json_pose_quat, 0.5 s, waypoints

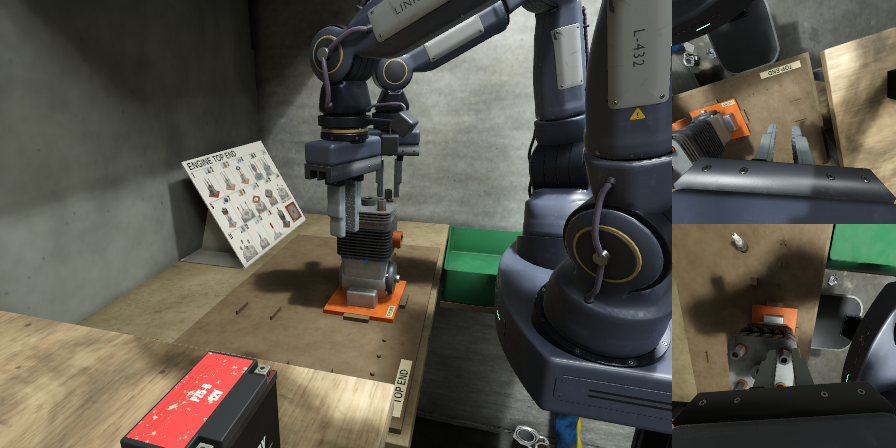R 395 -85 1037, 0 0 -100, -98 -19 0, 21. L 406 189 1051, 0 0 -100, 37 93 0, 21. Base. Camera 242 742 1242, 29 -91 -31, -95 -30 -1
{"right": {"position": [0.395, -0.085, 1.037], "rotation": [0.001, -0.770, 0.638, -0.001], "gripper": 0.021}, "left": {"position": [0.406, 0.189, 1.051], "rotation": [0.001, 0.186, 0.982, 0.002], "gripper": 0.021}, "base": [0.000, 0.000, 0.000]}

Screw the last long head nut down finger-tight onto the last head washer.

{"right": {"position": [0.395, -0.084, 1.037], "rotation": [-0.001, -0.734, 0.679, 0.000], "gripper": 0.000}, "left": {"position": [0.406, 0.188, 1.051], "rotation": [0.001, 0.187, 0.982, 0.004]}}
